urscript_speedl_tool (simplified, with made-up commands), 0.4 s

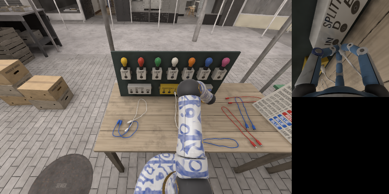R 393 666 675, 0 63 78, -1 78 -63, 10, tips 0 -12 146, 13 4 145, -14 3 146. Base. Head 0 46. Camera 775, 0 72 70, 100 0 0

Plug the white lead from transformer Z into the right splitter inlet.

speedl(in_tool([0.000, -0.003, 0.009, 0.04, -0.02, -0.01]), a=5)
rq_move(255)
set_thumb([0.000, 0.000, 0.000])
set_index([0.000, 0.000, 0.000])
set_middle([0.000, 0.000, 0.000])
set_base([0.000, 0.000, 0.000])
set_head([0.00, 0.00])
